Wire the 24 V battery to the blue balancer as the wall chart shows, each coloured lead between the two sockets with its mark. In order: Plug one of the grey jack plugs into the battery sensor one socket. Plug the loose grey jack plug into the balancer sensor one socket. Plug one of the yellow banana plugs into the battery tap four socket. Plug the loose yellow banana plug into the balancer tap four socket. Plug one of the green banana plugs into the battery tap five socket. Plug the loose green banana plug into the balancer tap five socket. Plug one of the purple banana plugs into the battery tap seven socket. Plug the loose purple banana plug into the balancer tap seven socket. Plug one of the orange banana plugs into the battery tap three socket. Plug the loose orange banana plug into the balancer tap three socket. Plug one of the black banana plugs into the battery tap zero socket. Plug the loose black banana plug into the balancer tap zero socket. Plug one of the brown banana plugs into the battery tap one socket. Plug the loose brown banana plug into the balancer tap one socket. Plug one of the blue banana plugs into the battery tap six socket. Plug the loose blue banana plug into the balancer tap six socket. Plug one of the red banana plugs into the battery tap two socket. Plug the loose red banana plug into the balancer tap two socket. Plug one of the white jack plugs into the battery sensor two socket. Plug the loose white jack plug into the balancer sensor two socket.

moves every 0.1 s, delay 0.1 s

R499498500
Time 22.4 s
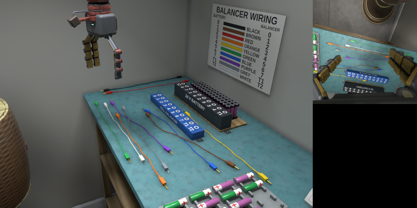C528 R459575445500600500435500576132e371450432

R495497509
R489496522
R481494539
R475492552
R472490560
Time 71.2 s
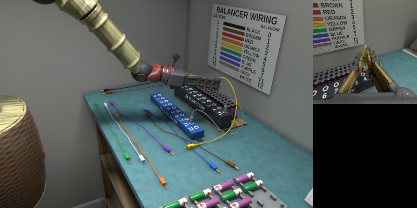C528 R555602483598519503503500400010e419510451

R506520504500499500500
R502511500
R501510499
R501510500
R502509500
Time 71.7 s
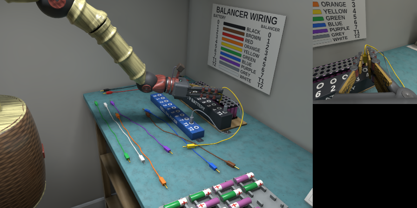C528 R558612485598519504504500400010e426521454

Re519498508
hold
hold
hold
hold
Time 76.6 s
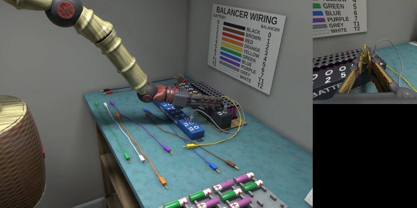C528 R559621485598518505505499400015e429527456

hold
R494495499501500500500
R482489498501501501500
R472479497501502501512
R471466498501505502500
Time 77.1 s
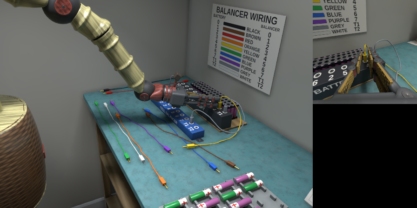C528 R554619485598519504504500400019e427524456

R478461498500509504500
R487468499500515507500
R493481498501519509500
R496489499502521510500
R496490497503522510500
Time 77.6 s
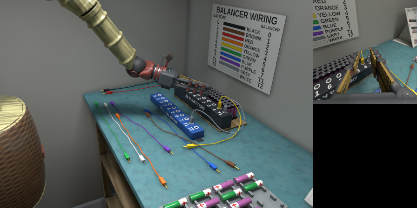C528 R546605484594528483482500402031e419508460

R495490496504523511500
R496490494505525511500
R497491494506527511500
R497493494507529511500
R497494494508530510500
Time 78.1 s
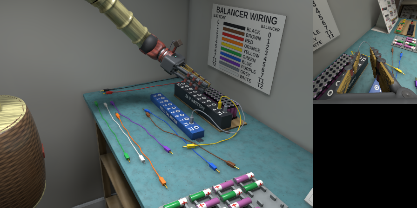C528 R544601482569549447439501421031e426504472

R497495492509531509500
R497495491509531508500
R497495491510531507500
R497496491510532505500
R497496490511532504500
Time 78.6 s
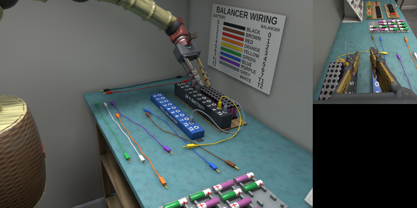C528 R543599479527565429407500465031e440514476

R497497489511532503500
R497496488511532501500
R496498488511531500500
R495497487512531499500
R494497487511532498500
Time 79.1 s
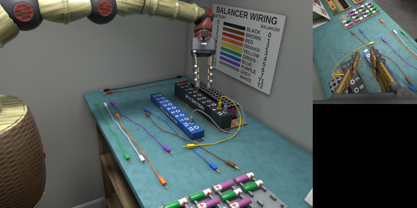C528 R543598475488579440402500519031e455530471

R493497486511532496500
R492500487510531495500
R491498486510531494500
R490498487509532493500
R490497488508532492500
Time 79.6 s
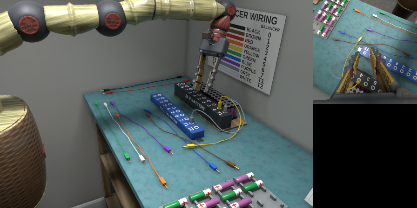C528 R541598470471589464423500564031e461535462

R491498489508531492500
R491499491507531491500
R492498491505531490500
R492498492504531489500
R493498493503531489500
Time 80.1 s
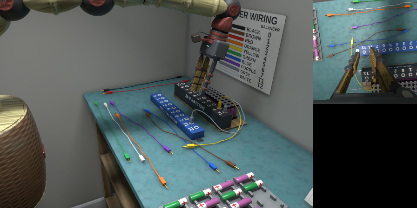C528 R538598465473596491469501595031e455517449

R493498493502531489500
R493498494501531489500
R493499495499531489500
R494499495498531489500
R495499495497531490500
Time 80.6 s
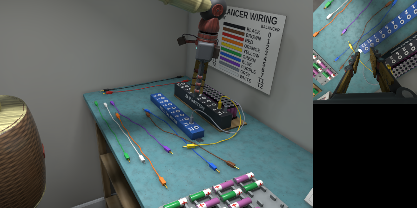C528 R535598462491600502524500597031e442501442

R495499495496531491500
R495499496495531492500
R496500496495532493500
R496500495495532494500
R497500495495532495500
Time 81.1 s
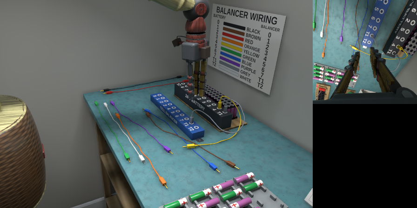C528 R533599460505600495572500570031e433494441

R497500494495532497500
R498499494495533498500
R498500493496533498500
R499501493497533499500
R499501492498533500500
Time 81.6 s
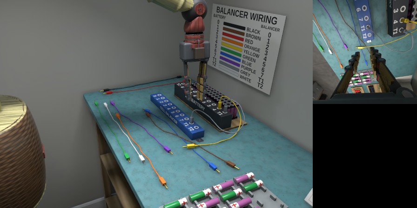C528 R532600457504599484598499519031e433495444

R499501492498533500500
R498502492499533500500
R498501491500533500500
R498502489500533500500
R498503488500533500500
